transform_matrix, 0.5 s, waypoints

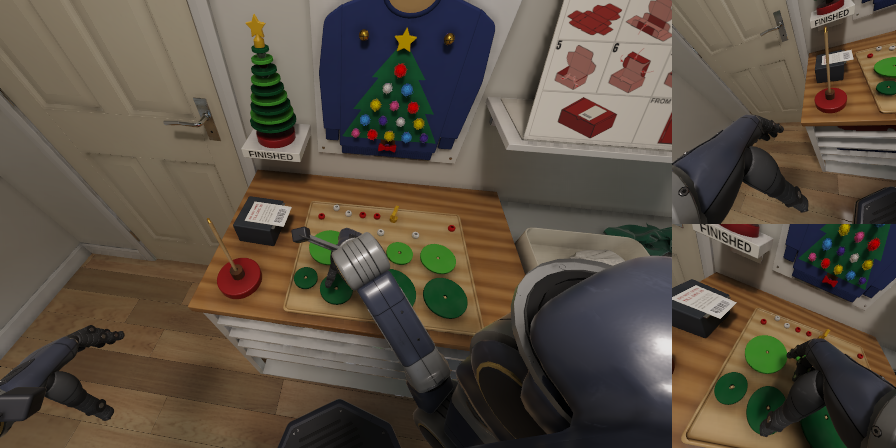R 421 -158 112, 15 22 -96, 78 -62 -2, 72, tips 15 -12 123, 15 105 124, 6 44 74, -10 40 66, -22 39 59. L 332 271 167, 0 -26 -97, -100 0 0, 96, tips 15 12 123, 21 -106 124, 4 -106 125, -13 -107 122, -28 -104 102. Base. Head -22 50. Camera 103 -28 656, 60 -24 -77, -37 -93 0
right matrix: 0.606 0.781 0.150 0.421 0.749 -0.624 0.221 -0.158 0.267 -0.021 -0.964 0.112; gripper: 0.072; thumb: 0.015 -0.012 0.123; index: 0.015 0.105 0.124; middle: 0.006 0.044 0.074; ring: -0.010 0.040 0.066; little: -0.022 0.039 0.059
left matrix: -0.002 -1.000 -0.003 0.332 -0.966 0.003 -0.258 0.271 0.258 0.002 -0.966 0.167; gripper: 0.096; thumb: 0.015 0.012 0.123; index: 0.021 -0.106 0.124; middle: 0.004 -0.106 0.125; ring: -0.013 -0.107 0.122; little: -0.028 -0.104 0.102
base: 0.000 0.000 0.000
head: -0.384 0.872

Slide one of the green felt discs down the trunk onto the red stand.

right matrix: 0.868 0.463 0.178 0.363 0.455 -0.887 0.085 -0.240 0.197 0.008 -0.980 0.099; thumb: 0.015 -0.013 0.123; middle: 0.006 0.043 0.074; little: -0.021 0.039 0.059
